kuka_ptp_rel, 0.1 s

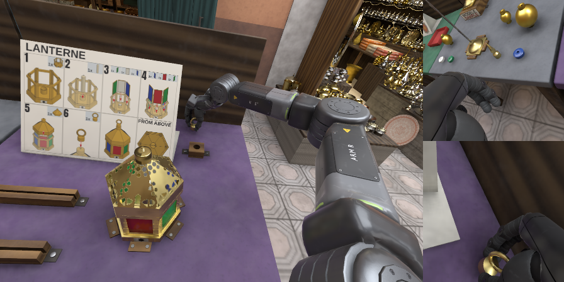R joints 116 70 -113 78 -93 46 -165, 604 -508 25, 0 0 -100, 100 -8 0, 19, tips 15 28 125, 23 62 125, 7 63 126, -10 40 60, -21 40 55. L joints 140 76 -102 112 86 -79 37, 495 360 204, 0 0 -100, -100 0 0, 48, tips 15 -15 125, 24 -78 126, 6 -78 125, -10 -41 66, -22 -39 59. Torso joints 152. Base. Head -46 30. Camera 164 -66 459, 48 -62 -62, -70 -70 15

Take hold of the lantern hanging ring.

R: PTP_REL {A1 2.01, A2 1.96, A3 0.66, A4 3.41, A5 -1.49, A6 2.63, A7 1.52}
R: GRIP(3.8)
